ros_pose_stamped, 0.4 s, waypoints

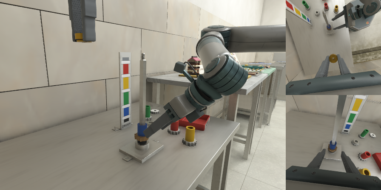R 597 135 92, 69 -14 -71, -19 -98 1, 66. L 680 325 354, 0 0 -100, -97 23 0, 33. Base. Camera 385 588 318, 49 -84 -23, -86 -50 1
right_pose: {position: {x: 0.5975, y: 0.1348, z: 0.0919}, orientation: {x: 0.920, y: -0.088, z: 0.380, w: 0.040}}
right_gripper: {position: 0.0664}
left_pose: {position: {x: 0.6802, y: 0.3247, z: 0.3538}, orientation: {x: -0.622, y: 0.783, z: 0.001, w: 0.001}}
left_gripper: {position: 0.0328}
base: {forward: 0.0000, left: 0.0000, turn_left: 0.000}

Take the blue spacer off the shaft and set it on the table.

right_pose: {position: {x: 0.6496, y: 0.1308, z: 0.0827}, orientation: {x: 0.920, y: -0.086, z: 0.380, w: 0.036}}
left_pose: {position: {x: 0.6807, y: 0.3240, z: 0.3538}, orientation: {x: -0.622, y: 0.783, z: 0.001, w: 0.001}}
left_gripper: {position: 0.0009}
